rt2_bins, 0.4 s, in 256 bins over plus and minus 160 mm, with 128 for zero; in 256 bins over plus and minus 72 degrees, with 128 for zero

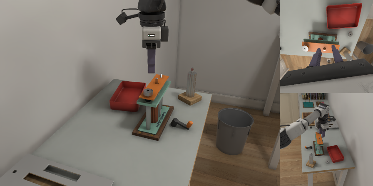R 753 161 179, 0 0 -100, 47 -88 0, 35. Base. Camera 449 726 451, 46 -74 -49, -86 -51 -2

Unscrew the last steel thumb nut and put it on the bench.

0 108 180 115 128 128 67 174 128 128 128
